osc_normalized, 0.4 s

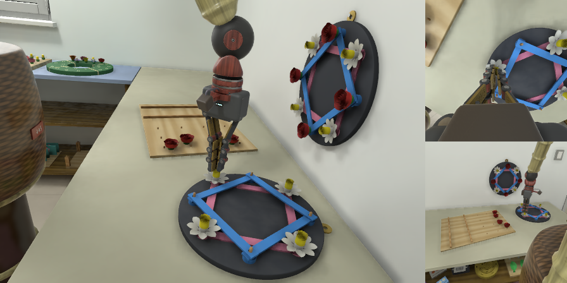R 638 -124 850, 0 0 -100, 78 -62 0, 3. Base. Camera 513 -656 1161, 18 89 -42, 98 -15 10

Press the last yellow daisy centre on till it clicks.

[-0.003, 0.005, -0.079, 0.000, 0.000, 0.000, 0.93, 0.000, 0.000, 0.000]
